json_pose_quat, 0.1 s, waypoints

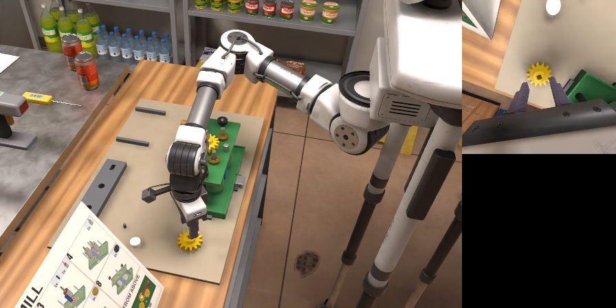R 592 201 76, 0 0 -100, 64 -77 0, 42. Base. Camera 372 836 938, 14 -72 -68, -98 -22 3
{"arm": {"position": [0.592, 0.201, 0.076], "rotation": [0.000, 0.941, 0.340, -0.002], "gripper": 0.042}, "base": [0.000, 0.000, 0.000]}

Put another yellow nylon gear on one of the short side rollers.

{"arm": {"position": [0.592, 0.201, 0.052]}}
